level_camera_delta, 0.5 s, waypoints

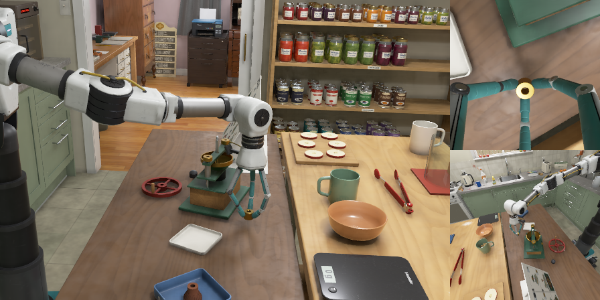R 87 654 1186, 0 100 0, 94 0 35, 22, tips 0 -18 199, 15 9 199, -15 8 199. Base. Camera 700, 1 37 93, 100 -3 0

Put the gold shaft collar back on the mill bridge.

R485353524500500500485t500510497i485491494m514492494 B500500500
